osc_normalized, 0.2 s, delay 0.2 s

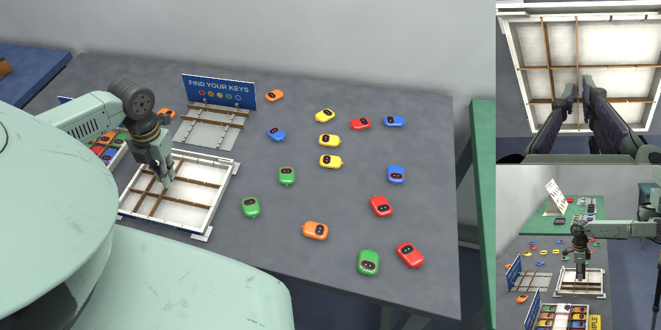R 584 226 50, 0 0 -100, -3 -100 0, 12. Base. Camera 117 -201 736, 60 26 -75, 30 -95 -9

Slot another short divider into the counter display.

[0.258, -0.058, 0.007, -0.001, 0.000, -0.408, 0.80, 0.000, 0.000, 0.000]
